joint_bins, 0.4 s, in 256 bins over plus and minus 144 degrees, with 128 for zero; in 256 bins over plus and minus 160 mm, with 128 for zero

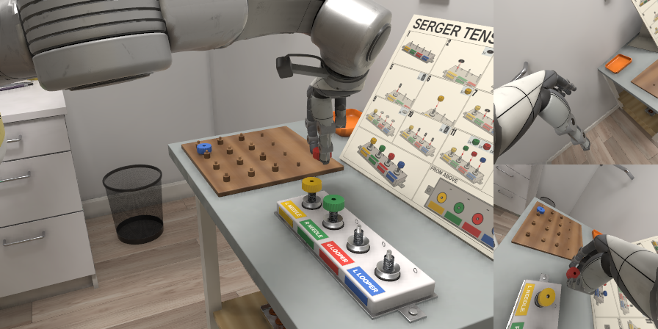R joints 92 69 -85 97 127 -53 -41, 659 -215 914, 1 0 -100, 21 98 1, 20, tips 15 32 135, 26 68 136, 6 69 135, -11 46 60. L joints 62 77 -23 123 79 -98 55, 584 338 1087, 0 0 -100, -100 0 0, 104, tips 9 10 133, 25 -112 135, 6 -113 135, -11 -113 131. Torso joints 572. Base. Camera 381 -900 1222, 20 89 -41, 97 -24 -4

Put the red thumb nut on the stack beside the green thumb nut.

124 133 131 120 134 117 112 13 128 128 129 128 128 128 128 128 128 128 128 128 128 128 128 128 128 128 128 255 128 128 128 128 128 128 128 128 128 128 128 128 128 128 128 128
